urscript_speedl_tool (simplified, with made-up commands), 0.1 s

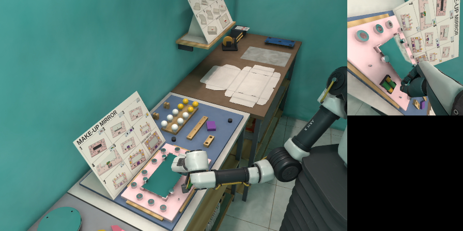R 25 925 829, 32 87 37, -87 11 48, 0, tips 13 39 125, 17 53 126, 6 43 75, -9 41 66, -22 39 59. Base. Camera 1024, -2 60 80, 100 3 0

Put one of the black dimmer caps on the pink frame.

speedl(in_tool([0.000, 0.000, 0.000, 0.00, 0.00, 0.00]), a=5)
rq_move(112)
set_thumb([0.025, -0.112, -0.011])
set_index([0.039, 0.175, -0.032])
set_middle([0.008, 0.277, 0.185])
set_ring([0.000, 0.000, 0.000])
set_little([0.000, 0.000, 0.000])
set_base([0.000, 0.000, 0.00])
